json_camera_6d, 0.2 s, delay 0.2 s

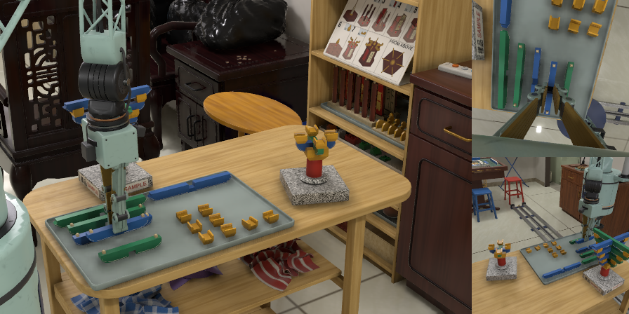R -270 144 1687, 1 90 44, 53 37 -76, 15. Base. Camera 923, -1 -90 -43
{"arm": {"position": [-0.270, 0.144, 1.687], "rotation": [0.847, -0.238, 0.475, 0.531, 0.365, -0.764], "gripper": 0.015}, "base": [0.000, 0.000, 0.000]}

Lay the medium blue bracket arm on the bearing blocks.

{"arm": {"position": [-0.208, 0.072, 1.692], "rotation": [0.886, -0.204, 0.415, 0.463, 0.377, -0.802], "gripper": 0.000}, "base": [0.000, 0.000, 0.000]}
